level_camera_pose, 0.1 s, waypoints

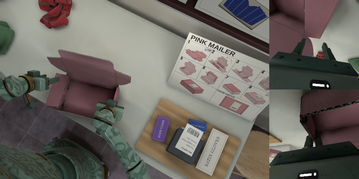R -107 1086 208, 11 86 49, -97 -1 24, 8. L -373 999 302, 35 84 42, -93 27 24, 58. Base. Camera 1135, -1 97 24, 100 1 0
R473772302511586549403499524008 L407750326535584542407527524058 B500500500

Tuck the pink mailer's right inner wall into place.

R474776302512587548403499525005
